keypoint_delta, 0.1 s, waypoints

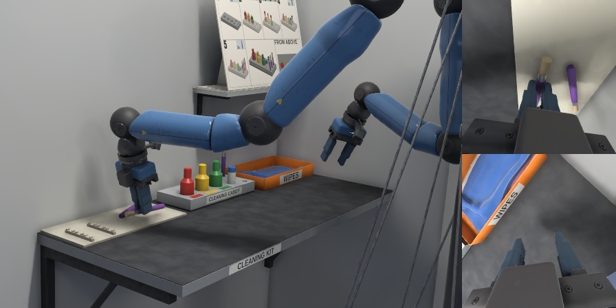R 328 420 1986, -33 91 26, 92 24 31, 50. L -192 479 1586, 17 96 22, -75 -2 66, 12. Base. Camera 517, 1 21 98, 100 -5 0

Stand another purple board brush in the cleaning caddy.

R500499500502501500502501499 L532468503486503487466505501 B500500500
